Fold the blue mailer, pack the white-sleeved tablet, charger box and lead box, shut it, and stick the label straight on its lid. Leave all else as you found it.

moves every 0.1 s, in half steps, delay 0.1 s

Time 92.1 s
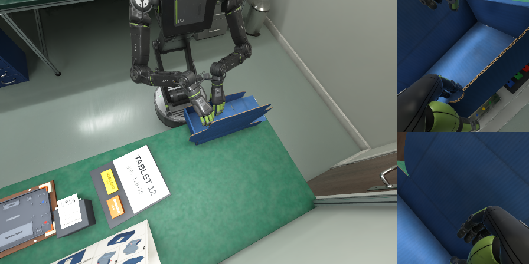C567 R531703350517597481563474427031t515524625i521570625m504570626r488571622l472572609e446696406 L546732389498600509476491597070t522478628i521395625m505390622r488393622l472396603e588698467

Lt495537492i501498499m499509505
Lt496526494i501496499m498507505
Lt497515495i501495498m496507505
Lt499508497i501493497m495508505
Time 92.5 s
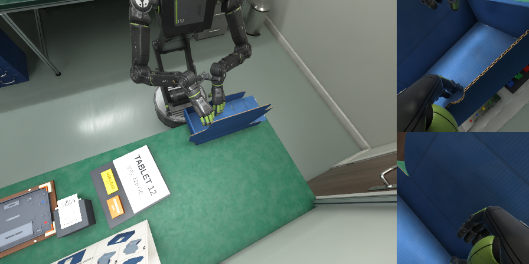C567 R531703350517597480563474427031t515524625i521570625m504570626r488571622l472572609e446696406 L546732389498600509476490597096t517516621i521394624m505391623r488393622l472396603e588698467

Li500499500m495508505
Li499502501m495508505
hold
Li499503501m497508505
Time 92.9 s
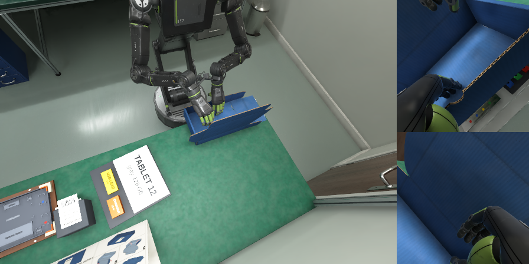C567 R531703350517597480563474427031t515524625i521570625m504570626r488571622l472572609e446696406 L545731389498600509476491597096t516522619i521392623m503391625r488393622l472396603e588698466

Lm499510504
R504502498501500502500 L507524514m500512504
R506508499504498503500 L506494517m501514503
R510512502505496504500 L505460515m501517502
R509512504505498506500 L507432510m501512500
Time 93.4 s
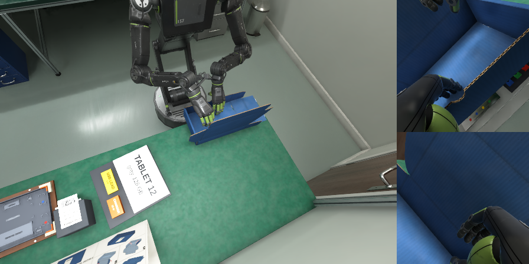C567 R532704350516597482564476427031t515524625i521570625m504570626r488571622l472572609e446696406 L546730390497599512476488596096t516522619i521394624m504394627r488393622l472396603e588698466

R506510508505498506500 L509414509t499497501m500496498
R505510506505496504500 L512416510t499494503m500490498
R508520507507496505500 L520428517503504501500t499492503m500489498
R515546521513494512500 L541458542507512501500
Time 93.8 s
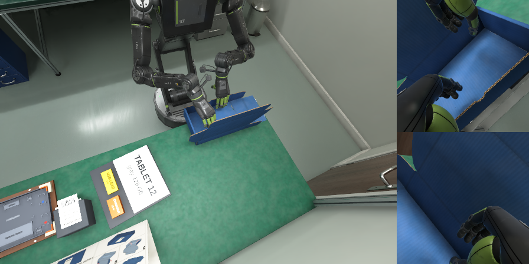C567 R534707351512598486566482428031t515524625i521570625m504570626r488571622l472572609e448695405 L548714392496599516475484596096t516520620i521394624m504400626r488393622l472396603e590693461

R521568532515492517500 L559482568509518500500t500496502
R524574537516490519500 L565492579509522500500e566486568
R521570537517492516500 L565492579510524502500
R514558527513494512500 L564490577510524502500
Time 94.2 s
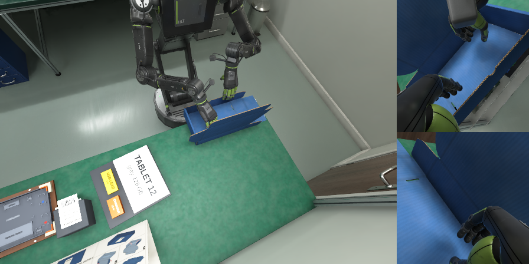C567 R537720357501600498572498430031t515524625i521570625m504570626r488571622l472572609e453696407 L559708405498598522487478597096t515514623i521394624m504394625r488393622l472396603e601690470

R506546517509496509500 L561492577509522500500
R502532508 L561492577509522500500
R499522503 L552492568509520500500
L528494537
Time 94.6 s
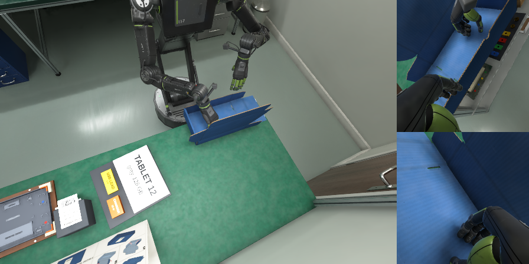C567 R540731361495600505574508433031t515524625i521569625m504570625r488571622l472572609e457697408 L574707422502596528505472596096t516513623i521394624m504394625r488393622l472396603e614684489

L506498508503502501500
Ri500502501
Ri500503501
Rm500503501
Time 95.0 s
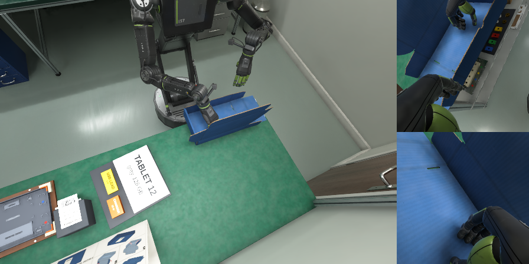C567 R540731361496600504574506433029t515524625i521568625m504568625r488571622l472572609e457697408 L578706427503595530509470595096t515513623i521394624m504394625r488393622l472396603e616682494

Ri500504501
Ri500505502 L496498500
Rm500503501
R495512503m500503501 L496498500
R495512503i500506501
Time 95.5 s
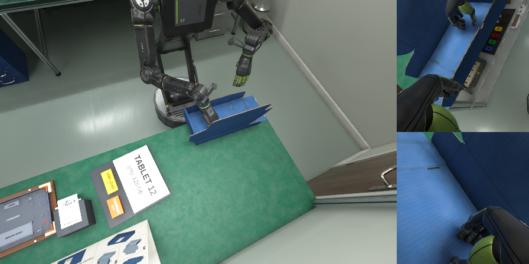C567 R540731361496600504574506433030t515524625i521567625m504570625r488571622l472572609e457697408 L577706427503595530509470595096t515513623i521394624m504394625r488393622l472396603e616682494

Ri500507501
hold
R495516503i500508501
R495520503
R495522503i500509501
R493524504
R493524504i500510502
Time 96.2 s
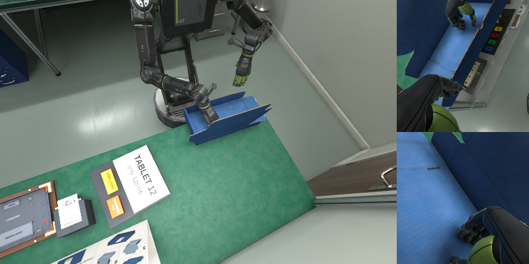C567 R540731361496600504574505433030t515524625i521567625m504570625r488571622l472572609e457697409 L577706427503595530509470595096t515513623i521394624m504394625r488393622l472396603e616682494

Ri501511502
Ri501512502m500503502
hold
Ri501513502 Lt508495502i501494498m500489499r499490496l498496497
Lt541468500i505468480m500458482r495463477l489481484
Ri501514503 Lt559437484i506466476m500456478l489483485
Rm500503502 Lt547414463
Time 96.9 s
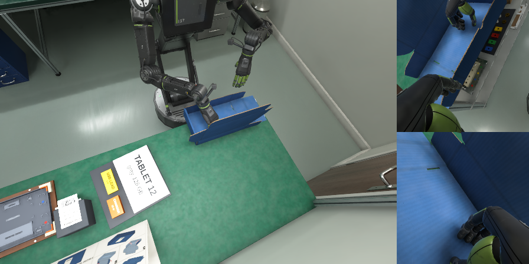C567 R540731361497600503574505433030t515524625i521567624m504570625r488571622l472572609e457697409 L577706427503595530509470595096t529506625i522384620m504378623r486379616l469391600e616682494

Ri501515503 Lt503412452i502489489m500489490r499493493l497498497
R495526503m500503502 Lt482441465l499497497
Ri501516502 Lt478470482
Lt489492497i500497496
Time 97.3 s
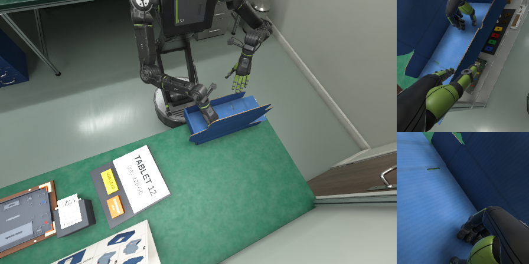C567 R540731361497600503574505433030t515524625i521567625m504570625r488571622l472572609e457697409 L577706427503595530509470595037t568405579i527359600m504347603r483355598l460379588e616682494

Ri501517502 Lt495498500i500497497r500500499l500500499
L502500499500502500500t498499500l500499499
R495528503i501518502 L519502524500506500500t501500499r500501500l500500499
Ri501518501 L545508558502512499500t499499499r499500500
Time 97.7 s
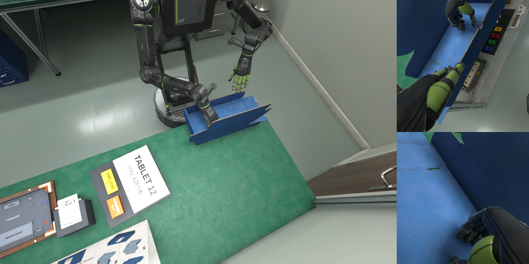C567 R540731361497600503574505433030t515524625i521567625m504570625r488571622l472572609e457697409 L577706427503595530510470595030t556397575i527356596m504347602r483355597l460377585e616682494

Ri501519501 L554524567502516499500t500500499i500501501r500500501l500501501
Ri501520501 L549542552500518500500t499500500
L539552519503516501500
L531554482506512499500
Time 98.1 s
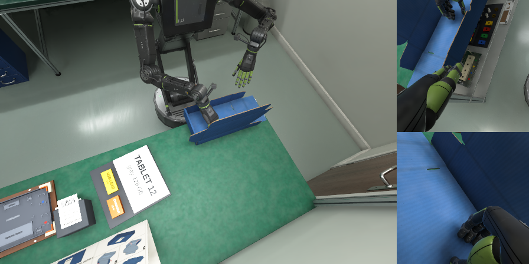C567 R540731361497600503574504433032t515524625i521570625m504570625r488571622l472572609e457697409 L587711440507595530521469593030t556396574i527356597m504347602r482355597l460377585e621673514

Ri500516501 L533538454504514498500r500500499
R495530503 L539514440500520500500
R495530503i500515501 L540502433498526501500r500499499
L536500430494532501500r499499499
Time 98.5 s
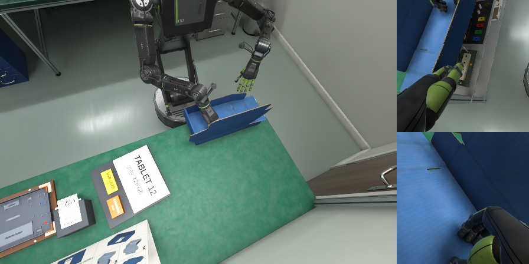C567 R540731361497600503574504433032t515524625i521571625m504570625r488571622l472572609e457697409 L595719433511594531532467589030t556396574i527356597m504347602r483356598l460377585e620676509

Ri500515502 L525502426492536502500
L514504426493536504500
Ri500515502 L500504428495536503500
Rm500504501 L489504434495536503500m499499498
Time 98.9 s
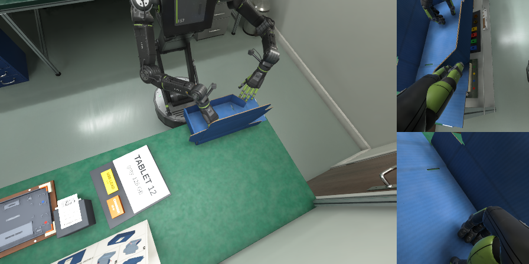C567 R540731361497600503574504433032t515524625i521571625m504570625r488571622l472572609e457697409 L601720417516596524555472579029t556396574i527356597m505348603r482355597l460377585e618680495

L473504442495534503500
Ri501515502 L461504455495530503500m499498497
L446504474496522505500m500499499
Ri501515502 L432504494499512503500m500500501
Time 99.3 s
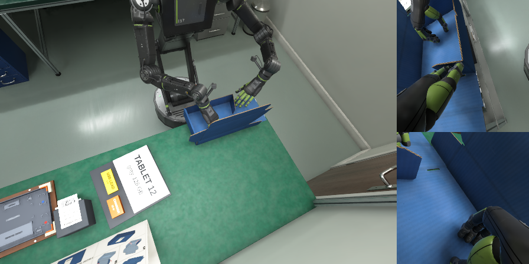C567 R540731361497600503574504433032t515524625i521570625m504570625r488571622l472572609e457697409 L596721405518597516574476563029t556396574i526357598m504347601r482355597l460377585e613682482

L445502503500506500500i501499498
hold
L528492497502490499500
Rm500502501 L574480496504476495500
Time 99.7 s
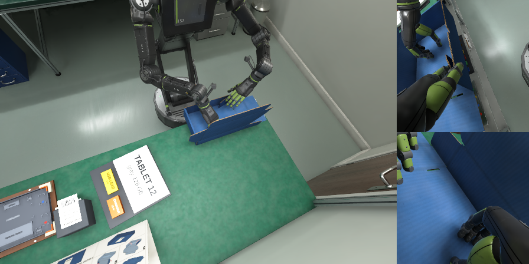C567 R540731361498600503574504433032t515524625i521570626m504571626r488571622l472572609e457697409 L586721404519597514578477558030t556396574i526357597m504346602r482355597l460377585e611684480

L593478493506470495500
Ri501514501 L591486490506466495500
L583494487504464495500i500500501
Rm500501501 L577500483504464495500
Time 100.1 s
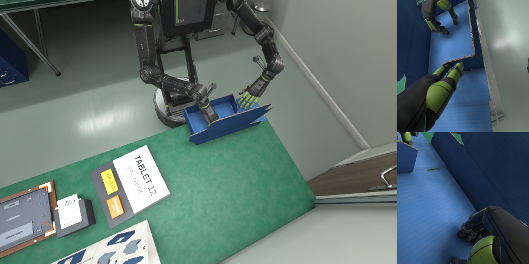C567 R540731361498600503574504433032t515524625i521570626m504571626r488571622l472572609e457697409 L604718404518596522563472573030t556396574i527356596m504347602r482355597l460377585e614679481

L573502481504464495500
L571504480504464495500
L563504475505466497500
L554504466505468497500
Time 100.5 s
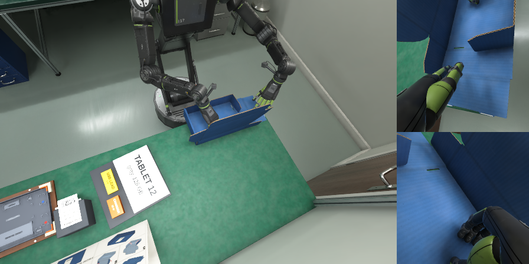C567 R540731361497600503574504433031t515524625i521570625m504570625r488571622l472572609e457697409 L621718401513595529539468586030t556396574i527356597m504347602r482355597l460377585e615676478

L542506450505472497500
L527508435507476496500
Ri502515502 L502506434506482495500
L475502441504488495500
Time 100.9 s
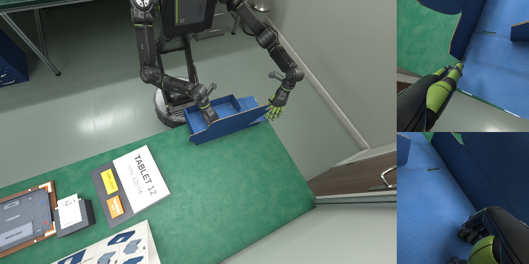C567 R540731361497600503574504433031t515524625i521570625m504570625r488571622l472572609e457697409 L631720391506593537519463591030t556396574i527356597m504347602r482355597l460377585e611671464

L452502459501494497500
L436500476
Ri501516502 L438500511497504499500
L451500545496508502500
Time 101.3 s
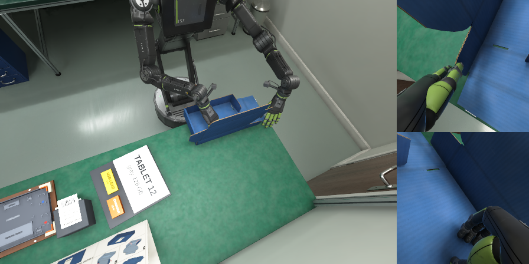C567 R540731361498600503574504433031t515524625i521569625m504570625r488571622l472572609e457697409 L622720382506592539512461591030t556396574i527356597m504347602r482355597l460377585e605670456

L455502561495510503500i500499499
L446502557495514503500
L434504538495516503500i501499499
L425504516495514503500i501501500
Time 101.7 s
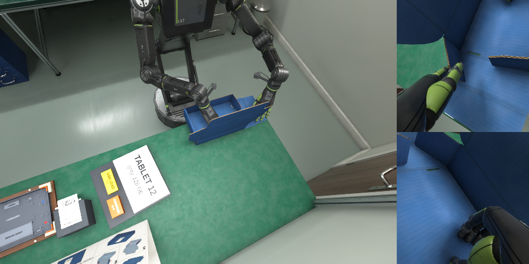C567 R540731361497600503574504433031t515524625i521570625m504570625r488571622l472572609e457697409 L610720392508594534520465592031t556396574i526355595m504347602r482355597l460377585e610679470

L426504491495514503500i501501501
L430506468495514503500i502500499
R493530504 L443506450495514503500i502501500
L456506439495514503500
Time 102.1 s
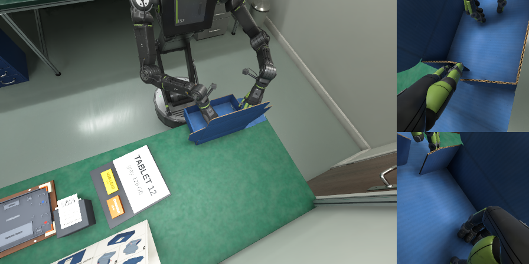C567 R540731361497600503574504433032t515524625i521570625m504570625r488571622l472572609e457697409 L595722391510595528530470591030t556396574i526356596m504347602r482355597l460377585e607683471

L472504454496510502500i500501501m501499498
L489500479m501499498
L499500494
Ri501516502 Li499499500
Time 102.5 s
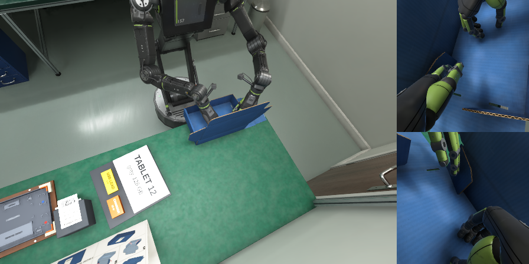C567 R540731361498600503574504433031t515524625i521570625m504570625r488571622l472572609e457697409 L588723382511596526537472589029t556396574i527357597m504347602r482356599l460377585e602683463

Lr500498498
L507498505498502501500r500498497
Ri501516501m499501500 L537492528495510503500
L567486551493518504500r500498497
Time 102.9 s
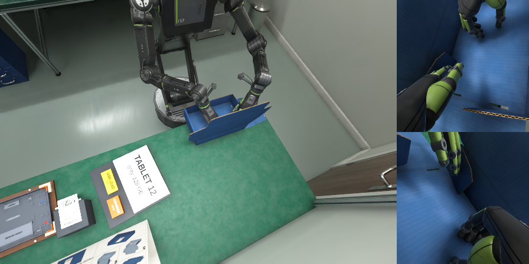C567 R540731361498600503574504433031t515524625i521570626m504570626r488571622l472572609e457697409 L589723383511596525537473589030t556396574i526356597m504347602r483356599l460377585e602683464

L578486561492520506500m500500501r500499500e551488570
L576486562490520507500m500499500r500500501
Rm500501501 L567492565489516505500
L554500567486510507500
